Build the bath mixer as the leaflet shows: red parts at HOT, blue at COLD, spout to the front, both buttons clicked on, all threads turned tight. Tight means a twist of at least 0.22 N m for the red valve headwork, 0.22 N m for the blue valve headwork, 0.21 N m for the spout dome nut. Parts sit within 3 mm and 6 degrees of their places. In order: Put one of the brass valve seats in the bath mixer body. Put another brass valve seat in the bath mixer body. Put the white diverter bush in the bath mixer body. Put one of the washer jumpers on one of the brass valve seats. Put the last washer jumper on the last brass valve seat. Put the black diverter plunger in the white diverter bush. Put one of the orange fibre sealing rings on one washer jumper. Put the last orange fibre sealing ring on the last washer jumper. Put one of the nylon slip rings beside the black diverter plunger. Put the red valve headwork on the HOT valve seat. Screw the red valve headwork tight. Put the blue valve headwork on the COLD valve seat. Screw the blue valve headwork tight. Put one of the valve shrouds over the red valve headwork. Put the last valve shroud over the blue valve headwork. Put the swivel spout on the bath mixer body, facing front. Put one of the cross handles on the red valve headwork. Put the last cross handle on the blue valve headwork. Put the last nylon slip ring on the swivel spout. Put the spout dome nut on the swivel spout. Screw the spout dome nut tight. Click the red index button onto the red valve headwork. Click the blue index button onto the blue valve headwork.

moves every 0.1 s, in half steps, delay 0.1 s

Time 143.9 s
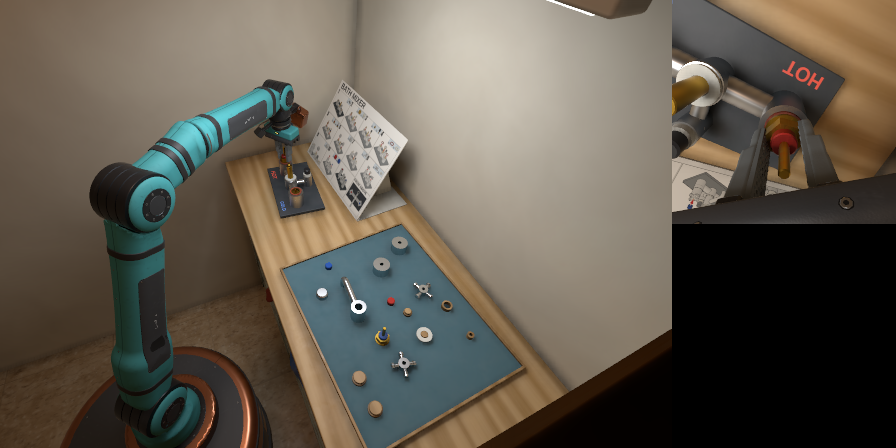C546 R453685511500600500429500570027

R498500499500640500500
R500500500500638500500
R500500500500638500500
R500500498500638500500
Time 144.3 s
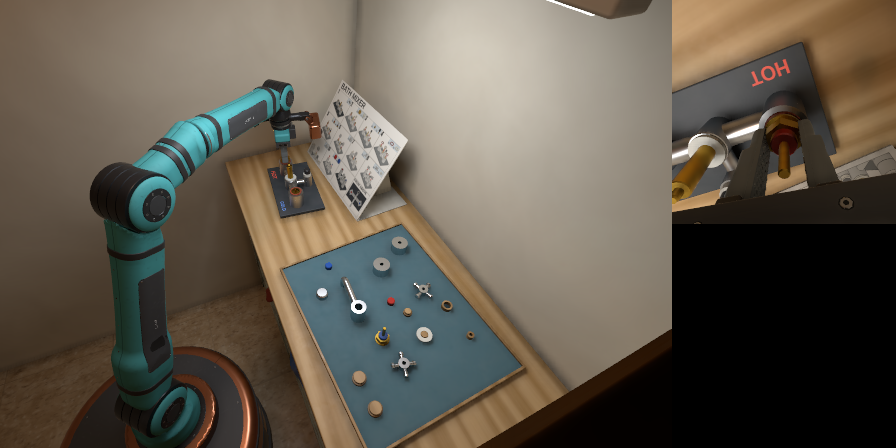C546 R453685512500600500505500600027

R500500498500640500500
R499500498500640500500
R499500498500640500500
R499500499499640499500
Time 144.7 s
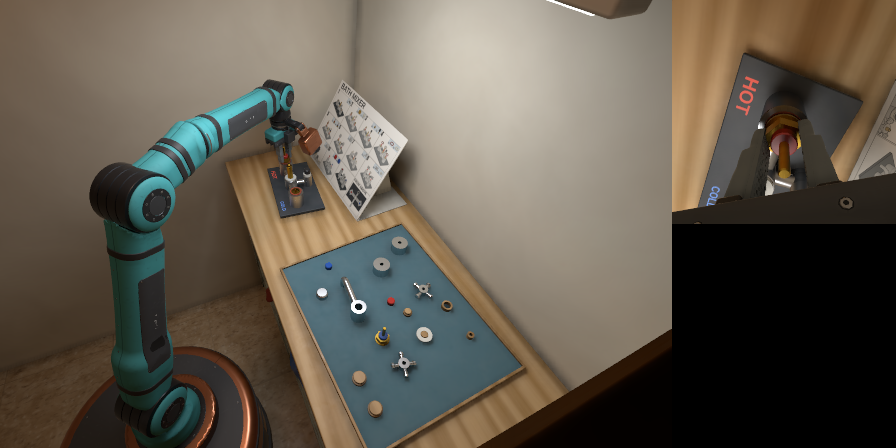C546 R453685512500600501577500563027

R499500497498640499500
R499500497500614500500
R498500498500568500500
R500500498500528500500
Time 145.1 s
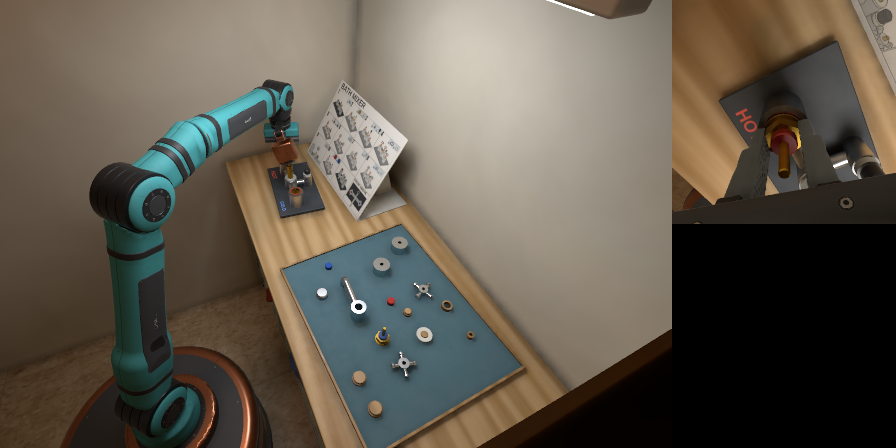C546 R453685512501600501600499492027

hold
hold
hold
R500500498500500500513
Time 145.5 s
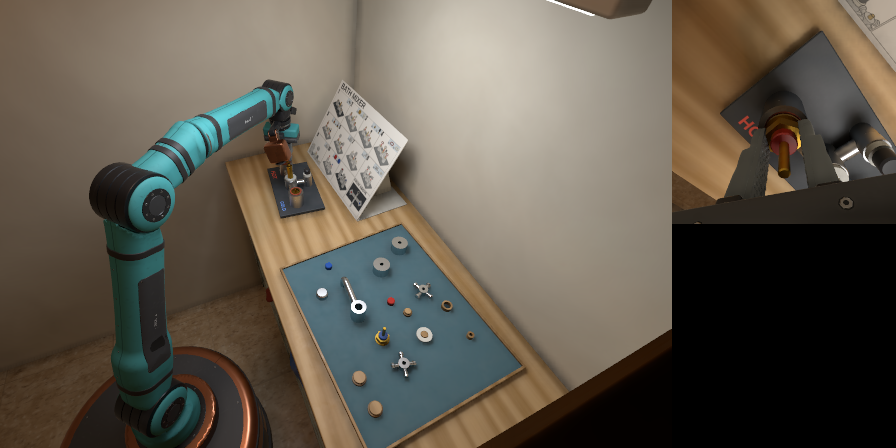C546 R453685512501600501599500485027

hold
hold
hold
R498500500498474500500
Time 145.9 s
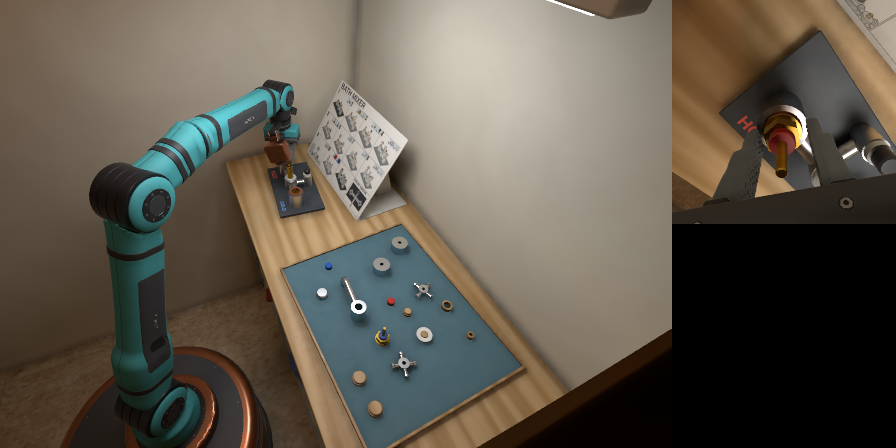C546 R454685511500600501599500485040

R498500500498432500500
R498500500500394500500
R498500498500374500500
R496500497500368500500
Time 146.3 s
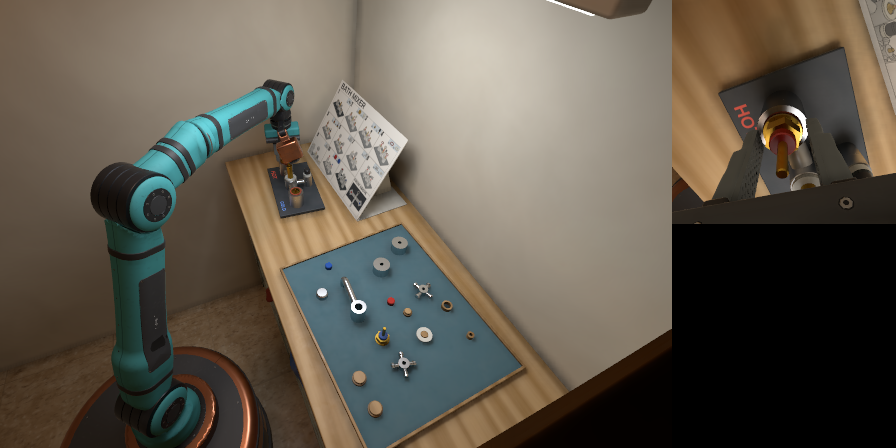C546 R454685511500600500593500536040

R496500499500366500500
R497500501500366500500
R499500501501366499500
R500500500502366499500
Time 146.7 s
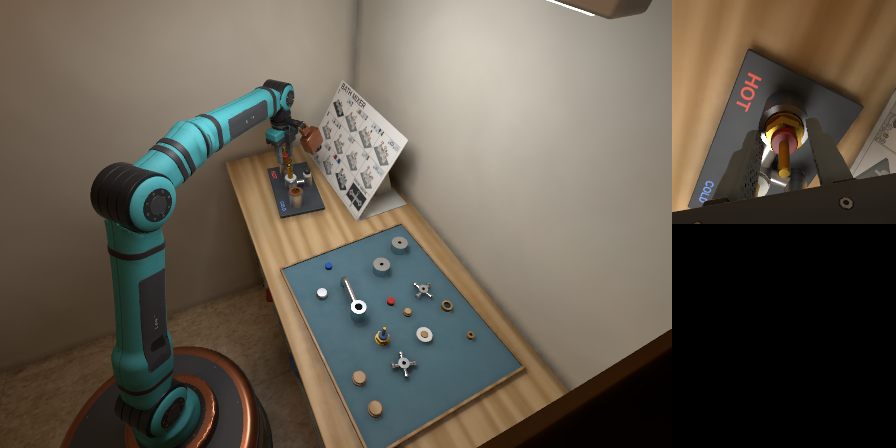C546 R453685512500600500539500592040

R497500499502366499500
R498500498500366500500
R498500498500366500500
R498500500500366500500
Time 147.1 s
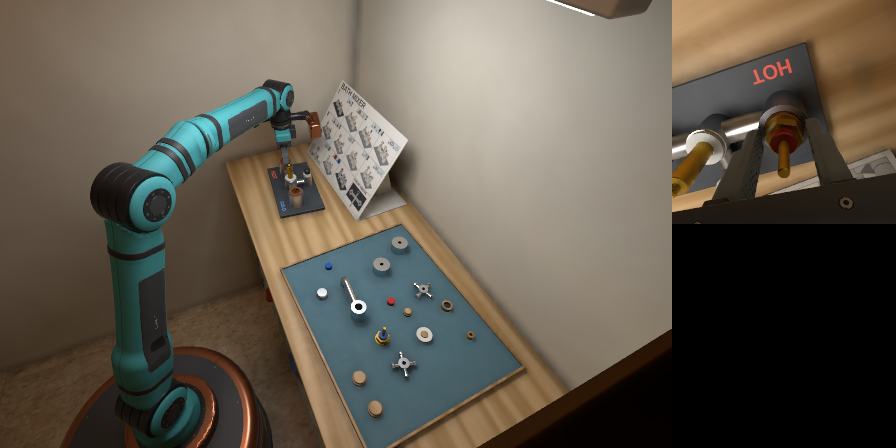C546 R453685511500600500460500592040

R498500499500366500500
R498500499501366498500
R499500499501366499500
R499498498500366500500
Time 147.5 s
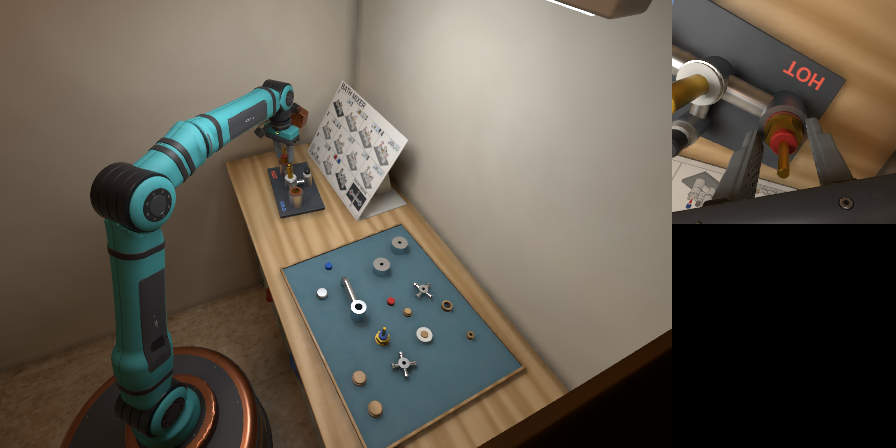C546 R453685511501600500406501535040

R499500498500366500500
R500500500500366502500
R498500500500368502500
R498500500500368500500
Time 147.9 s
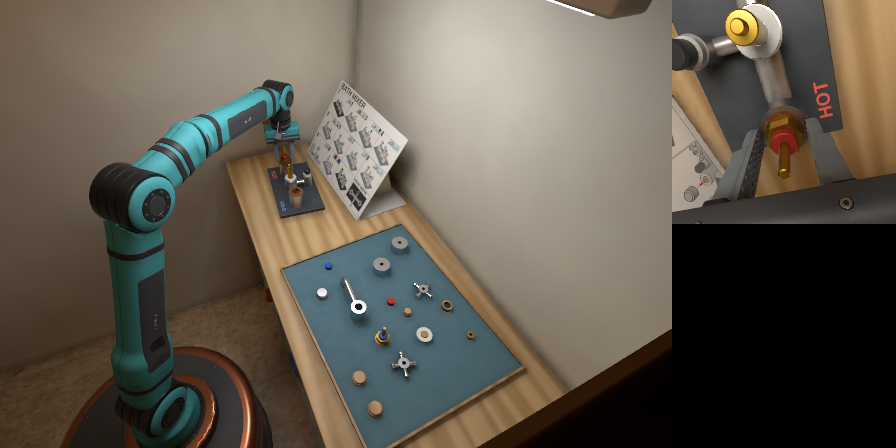C546 R453685511500600500410500456040

R498500499500366500500
R498500499500390500500
R499500498500432500500
R497500499500472500476
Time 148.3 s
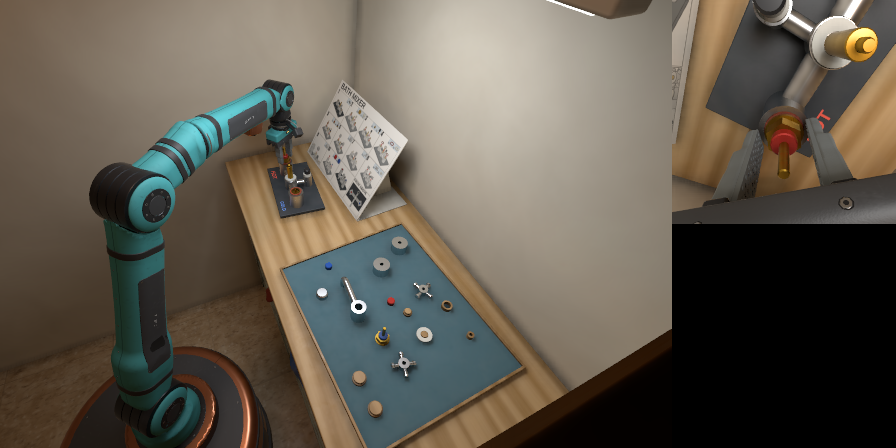C546 R453685511500600501456501410040

hold
hold
hold
R497500499498526501500
